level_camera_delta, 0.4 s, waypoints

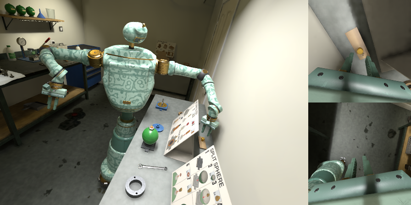R -539 511 745, -16 94 -30, -96 -22 -19, 19. L 477 643 840, 0 100 0, -66 0 75, 36. Base. Camera 733, 7 47 88, 99 -14 0

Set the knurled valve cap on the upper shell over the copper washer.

R500500500 L499552501500500500500 B500500500
